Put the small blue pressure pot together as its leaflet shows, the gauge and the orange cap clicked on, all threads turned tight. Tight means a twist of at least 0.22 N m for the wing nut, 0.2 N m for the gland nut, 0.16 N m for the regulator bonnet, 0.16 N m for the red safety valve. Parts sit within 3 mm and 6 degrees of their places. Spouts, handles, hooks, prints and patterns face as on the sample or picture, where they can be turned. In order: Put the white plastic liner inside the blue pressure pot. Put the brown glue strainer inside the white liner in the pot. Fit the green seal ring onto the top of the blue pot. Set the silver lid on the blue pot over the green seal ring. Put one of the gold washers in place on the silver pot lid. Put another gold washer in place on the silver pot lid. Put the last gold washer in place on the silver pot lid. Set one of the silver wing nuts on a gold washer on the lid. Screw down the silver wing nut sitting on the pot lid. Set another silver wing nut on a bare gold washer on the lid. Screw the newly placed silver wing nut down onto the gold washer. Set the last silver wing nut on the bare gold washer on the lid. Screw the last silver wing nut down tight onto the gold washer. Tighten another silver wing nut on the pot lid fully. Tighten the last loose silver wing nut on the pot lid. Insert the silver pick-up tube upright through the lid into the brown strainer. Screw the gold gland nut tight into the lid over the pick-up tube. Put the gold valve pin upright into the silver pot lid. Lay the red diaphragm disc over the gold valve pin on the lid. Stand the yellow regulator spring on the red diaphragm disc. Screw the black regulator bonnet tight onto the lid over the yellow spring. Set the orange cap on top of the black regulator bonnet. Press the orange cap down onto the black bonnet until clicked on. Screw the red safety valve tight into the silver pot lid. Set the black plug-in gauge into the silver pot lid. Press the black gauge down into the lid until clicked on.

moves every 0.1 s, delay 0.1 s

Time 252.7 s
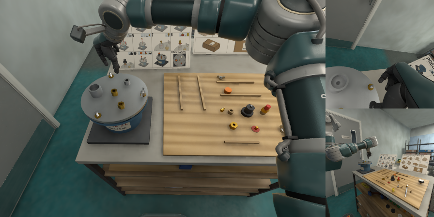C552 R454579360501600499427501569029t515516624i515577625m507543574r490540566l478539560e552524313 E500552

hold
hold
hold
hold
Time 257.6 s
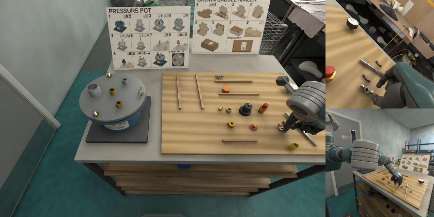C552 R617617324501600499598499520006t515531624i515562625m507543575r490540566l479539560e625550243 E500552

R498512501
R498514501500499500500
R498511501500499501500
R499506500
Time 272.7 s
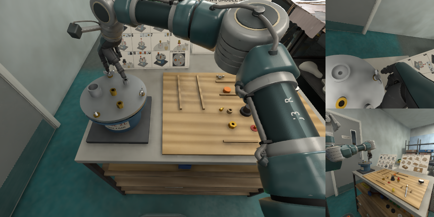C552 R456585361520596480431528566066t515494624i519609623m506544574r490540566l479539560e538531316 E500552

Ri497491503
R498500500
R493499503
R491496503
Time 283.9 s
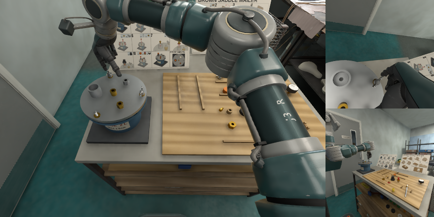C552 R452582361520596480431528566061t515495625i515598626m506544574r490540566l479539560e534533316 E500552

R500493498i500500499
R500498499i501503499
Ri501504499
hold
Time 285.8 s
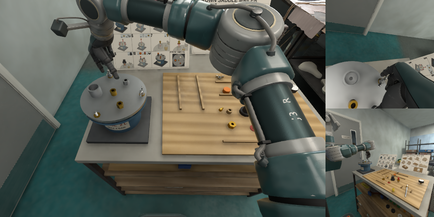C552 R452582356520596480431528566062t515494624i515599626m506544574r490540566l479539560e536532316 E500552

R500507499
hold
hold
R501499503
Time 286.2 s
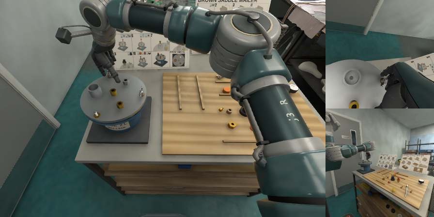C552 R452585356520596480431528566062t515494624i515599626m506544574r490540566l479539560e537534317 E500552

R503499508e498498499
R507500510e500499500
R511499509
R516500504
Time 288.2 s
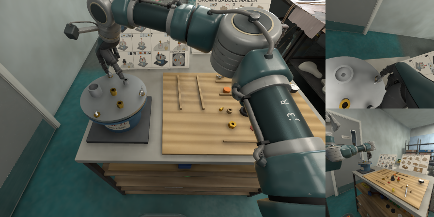C552 R455585360520596480430528566063t515494624i519601625m506544574r490540566l479539560e537534317 E500552

Ri497499500
Ri496498500
Ri496497500
Ri496497500
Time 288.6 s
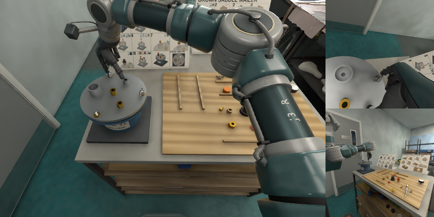C552 R455585360520596480430528566063t515495625i517602625m506544574r490540566l479539560e537534317 E500552

hold
hold
Ri498497500
hold
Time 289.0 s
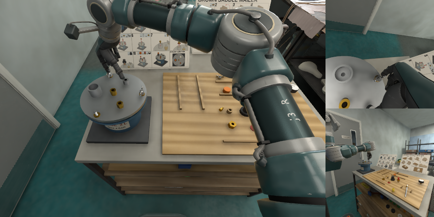C552 R455585360520596480430528566062t515495625i514601625m506544574r490540566l479539560e537534317 E500552

R500495499t500505500i500498501
R500487499t500511500i501499501
R507482501501502500500t500511500
R519483505502504500500t500510499i501500500
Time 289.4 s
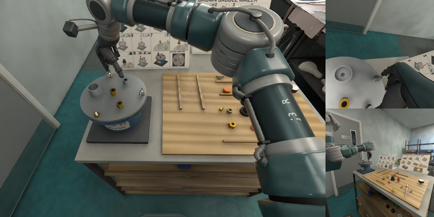C552 R455583360520596480431528566057t515500625i514601625m506544574r490540566l479539560e537532316 E500552

R532492510502507501500t499510500
R543504514503509501500t499512500i500501500
R549513516503510501500t500512500e540504498
R550515516503511501500t501510500e541504495
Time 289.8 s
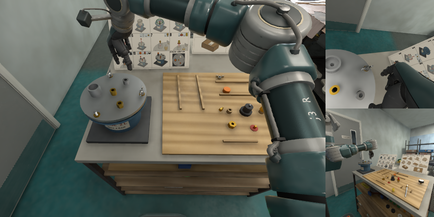C552 R467580365518597482437525573044t515513625i515601625m506544574r490540566l479539560e548531316 E500552

R549515515503511501500t500508500i500501500e538506494
R549515515503510501500t500508500e536509493
R549515516503510501500t500508500e533509492
R549515516503511501500t500499500i500499500
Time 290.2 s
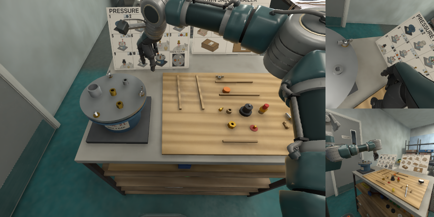C552 R492587374512598484451520585031t515526625i515601625m506544574r490540566l479539560e569534312 E500552

R549515516504511501500t501508497i500485503m500500499r500500499l500500499
R549514516504510501500t500499500i500500499m501500500r500500501l501500500
R549514516503510501500i500500498m500500501r500500501e524509490
R549515516503511500500t500497501i500501497m500500501e521507490
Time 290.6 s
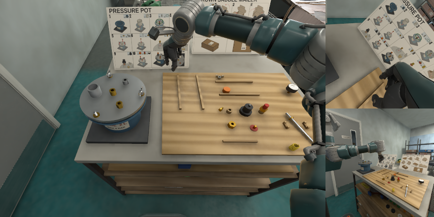C552 R510593381508599487463515592020t515531623i515590628m506544574r490540566l479539559e579538309 E500552

R549515516504511500500t500501500i500496498e520510490
R548514516504510501500i500492499e518510490
R549514515503510501500i500488500r500500499
R549513515503511501500t500502500i500487500
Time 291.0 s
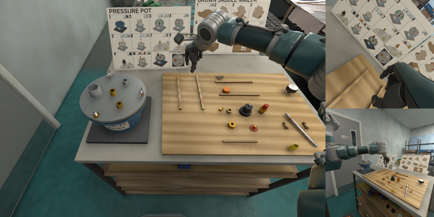C552 R532600389505599491478510597022t515529624i515589625m506544575r490540567l479539560e588541304 E500552

R548514516504511501500i500487500
R548515516504511501500i500488500
R549514516504510500500i500488500e506508496
R549514516504510500500t500501500
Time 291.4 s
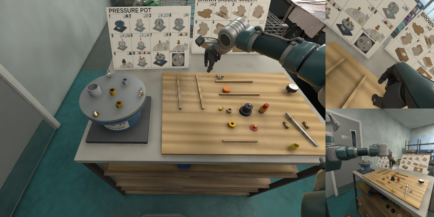C552 R556607398502600495496505600011t515531624i515571625m506544575r490540566l479539560e594547300 E500552

R545514514503510501500t502522492i503479493m500500497r500500498l500501498
R539517511503509501500t499500500i500499500m500500499r500500501l499500500
R526516508503506500500t500504499i500495499r499500500
R511515503t502514494i503484494m500500498r500500498l500500499
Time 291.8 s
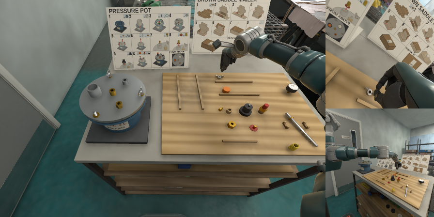C552 R573613404500600499508501600000t516542621i517556622m506544573r490540565l479539558e595551300 E500552

R501510500t500497501i500502501m500500501r500500501l501500500
R499504499t499490503i498508503r500500501
hold
hold
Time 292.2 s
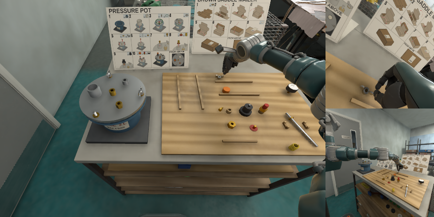C552 R576618405500600501510499599000t516538623i517558624m506543574r490540566l479539559e594553300 E500552

hold
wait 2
R498498498
hold
hold
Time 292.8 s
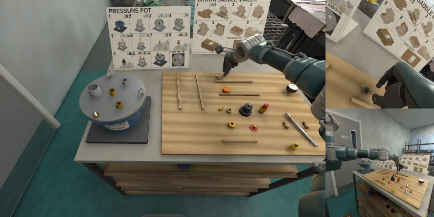C552 R576618405500600501510499599006t515532624i516562625m506544574r490540566l479539559e594553300 E500552

hold
R497506498499500500500
R496512498
R496514499
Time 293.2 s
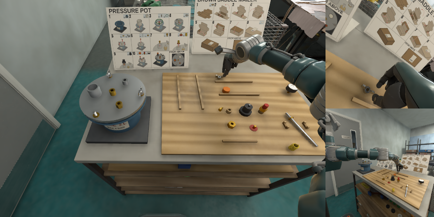C552 R575621405500600499510501599006t515532624i516562625m506544574r490540566l479539559e593555300 E500552

R497511499500501500500
R498506498
hold
hold
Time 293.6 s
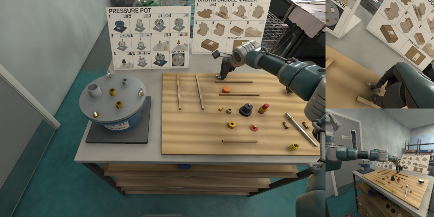C552 R575624404500600499511501599006t515532624i516562625m506544574r490540566l479539559e593556301 E500552

Rt500503500i500497500
Rt500505500i500495500
Rt500505500i500495500
Rt500505500i501495500
Rt500505500i501495500
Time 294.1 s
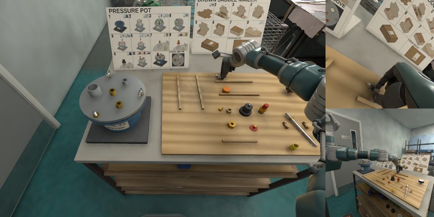C552 R575624404500600499511501599000t515536624i516557626m506544574r490540566l479539559e593556301 E500552

Rt500505500i501494500
Rt500502500i500497500
Rt501505498i501494498m500500499r500500499
Rt501511496i502488495m500500497r500500497l500500498
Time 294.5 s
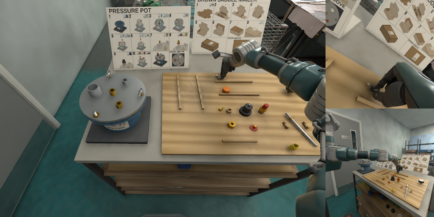C552 R575624405500600499511501599000t515538625i516555626m506544574r490540566l479539559e593556301 E500552

Rt502515494i503485493l501500497
Ri502487494m500500497r500500497
R498498498t502515494i502486494m500500497r500500497l501501497
R498490498i502485494m500500497r500500497
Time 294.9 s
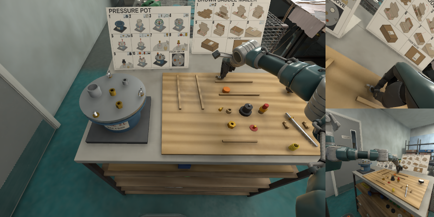C552 R575624404500600499511501599000t515540624i517553625m506544571r490540563l479539557e593556301 E500552

R498481498500499500500t502514495m500500497r500500497l500500498e501491500
R490471493500497500500m500500497r500501497l500500498e505485497
R479466487500494500500e509484493
R468470479500490501500m500500497r500501497l500501498e511485490
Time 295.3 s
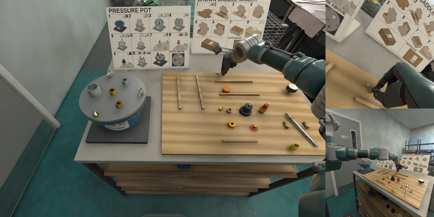C552 R573617403500600499509501600000t515540624i517554626m506544567r490540560l479540554e594552299 E500552

R459478474500487501500
R455482471500485500500
R453482471500485500500m500501498r500501499l500501499
R453482471500485501500
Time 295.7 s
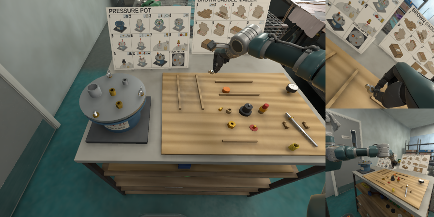C552 R558606393500600500491500600000t515540624i517553626m506544565r490541557l479540552e599546295 E500552

R454482471500485501500e502491497
R455483471500485500500r499501499
R454483471500485500500
R453483472500485501500
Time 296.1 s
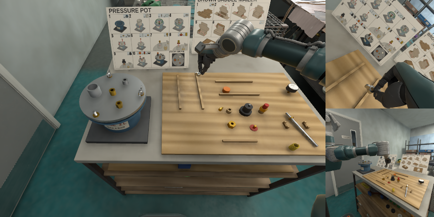C552 R536598379500600501466499594000t515540624i517553626m506545563r490542556l478541551e600542294 E500552

R454482472500485501500
R454482471500485500500e492490506
R454483471500485500500
R454482471500485501500
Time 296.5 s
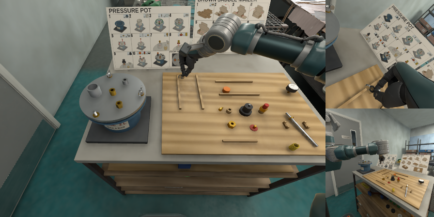C552 R516590367499600501446499584000t515540624i517553626m506545563r490542556l478541551e597538297 E500552

R454483471500485501500
R455483471500486500500
R454482471500486500500t504514495r500501500e481489512
R454482471500485501500e479488512
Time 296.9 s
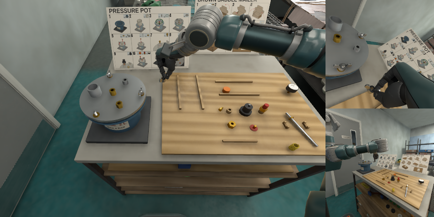C552 R499584356499600501431498572000t515540624i517553626m506545563r490542556l478541551e592536301 E500552

R454482471500485501500
R455483471501485500500
R455484471501485500500
R454483471500485501500
